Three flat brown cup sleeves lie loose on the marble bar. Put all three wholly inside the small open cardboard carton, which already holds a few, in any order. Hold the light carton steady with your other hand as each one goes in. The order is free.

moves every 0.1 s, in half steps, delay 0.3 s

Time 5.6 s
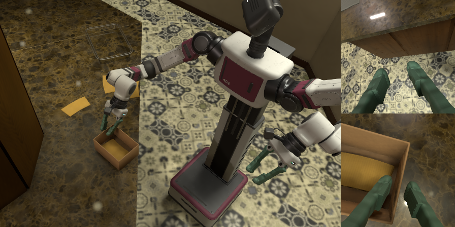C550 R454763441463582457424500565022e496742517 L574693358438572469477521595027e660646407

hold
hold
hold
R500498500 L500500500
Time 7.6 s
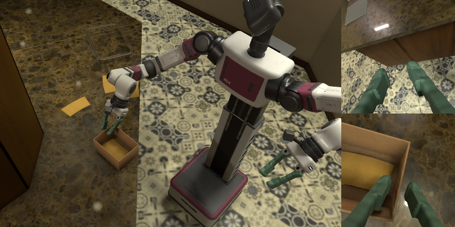C550 R455762442463582456424501565022e495742516 L583689354430565470481524595027e672658402

L515530468498504507500e508588466
L507538468500504506500
L495546470501506504500
L479552473501506504500
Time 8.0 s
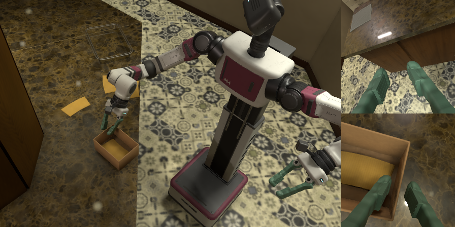C550 R455762442463582456424500565022e495742516 L588692347424558471483526595027e678676395

L463558478503506503500
L451560484505506503500
L438560491506508500500
L425560501508510498500
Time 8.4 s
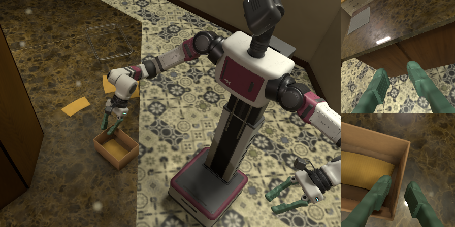C550 R455762442463582457424500565022e495742516 L586703341420555475487524596027e674697387

L414556513509512495500
L407552524508514493500
L402546534508516493500
L401540545508516491500
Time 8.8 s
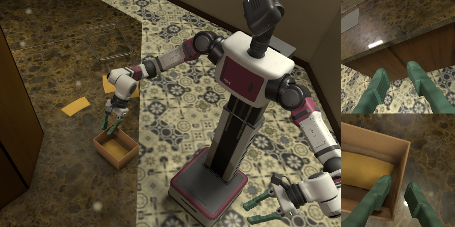C550 R455762442463582457424500565022e495742516 L571717339419556484494519598027e658715380

L403534552505516490500
R501500502 L407528557505516490500
L415520561505516490500
L424516563503516491500
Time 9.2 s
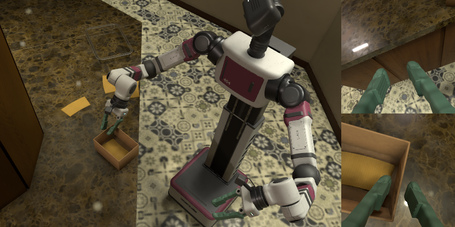C550 R455762442463582457424500565022e495742516 L549727347422562498507513599027e635726378

L434512561501514489500
L445508556501514491500
L455504550502512493500
L465504541500510494500
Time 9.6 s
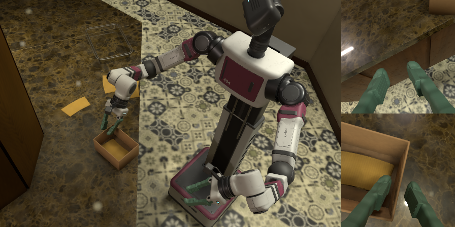C550 R454763442463582457424500565022e495742517 L530732361427568509520509598027e614728381

L474502531500506494500
L484500522501504496500
hold
L499500503
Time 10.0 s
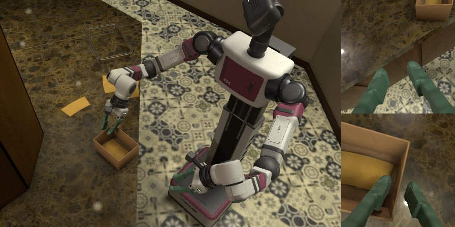C550 R455763442463582457424500565022e495742517 L521733371432572515529507596027e602728385

hold
hold
hold
hold
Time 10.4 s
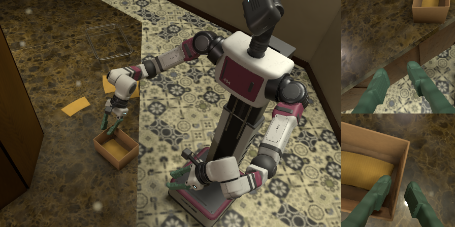C550 R455763442463582457424500565022e495742517 L519733373434573516530506595027e599727386

hold
L504498501
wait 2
L501500502
hold
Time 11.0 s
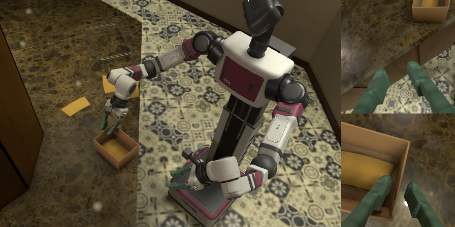C550 R455763442463582457424500565022e495742517 L519733373434573516530506595027e599727386

R500498500 L497500503500502500500
R500478500 L488506521500504500500
R500456506500498500500 L474514542501508502500
R498452539503488497500 L460524564503512501500
R493462576508478493540 L448530580504516499500
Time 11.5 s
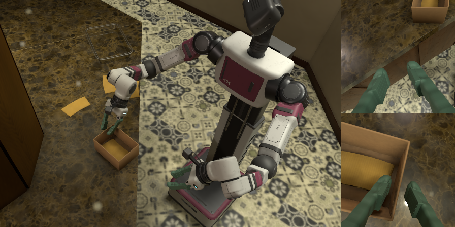C550 R455762442463582457424500565022e495742517 L519733373434573516530506595027e599727386

R490472600510472492540 L443530590502518499500
R489480609512470492540 L444528592502518499500
R490484611514468491540 L447530589503518501500
R493484609515468493540 L447530584503518501500
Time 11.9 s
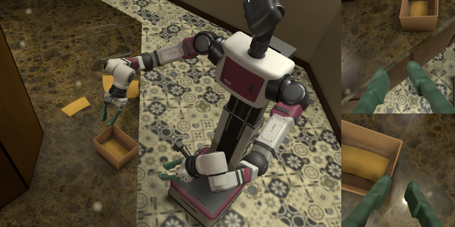C550 R454753450469584456419500558022e491734524 L511738386435572524538504592027e592731393

R493484607515468495540 L447532582504516501500
R493486607515468495537 L447530582504516501500
R491494610515468495500 L446530585502518499500
R490506611516466497500 L446530585502518499500
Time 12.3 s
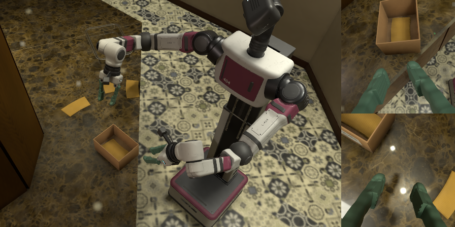C550 R452749474483590459407500538043e490720544 L498745406439572534551503586027e582734404

R490524606518466498500 L454526572503514501500
R492542597518466498500 L465520553503510501500
R495560588517466501500 L481510527
R494570580518468503500 L496502506500502500500
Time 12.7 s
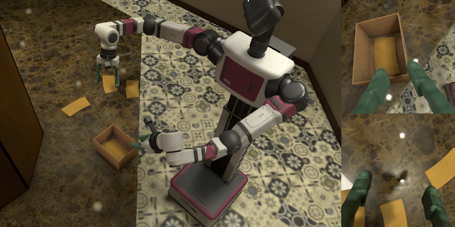C550 R450748498495594467401500513079e494708556 L486752425445571543562501578027e572729414

R496566564515474501500
R497552549511480501500
R499530528507488502500
R499510509
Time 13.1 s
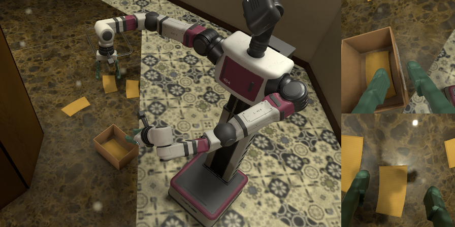C550 R448758516502597477400500491080e497709561 L481755432447571547566500575027e569725418

hold
hold
hold
hold
